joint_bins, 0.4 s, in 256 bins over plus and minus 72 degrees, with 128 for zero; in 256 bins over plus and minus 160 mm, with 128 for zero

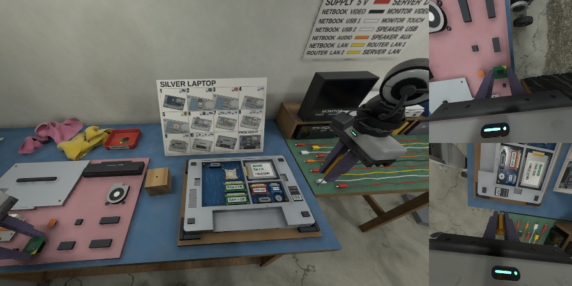R joints 124 65 -123 116 -79 83 133, 398 -316 964, 0 0 -100, 100 6 0, 17. L joints 98 111 -109 126 -99 82 109, 251 474 862, 0 0 -100, -100 -5 0, 37. Torso joints 360. Base. Head 0 45. Camera 151 0 1331, 71 0 -71, 0 -100 0

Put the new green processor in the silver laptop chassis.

128 128 128 128 128 128 128 0 128 128 129 128 129 129 128 61 128 128 128 128 128 128
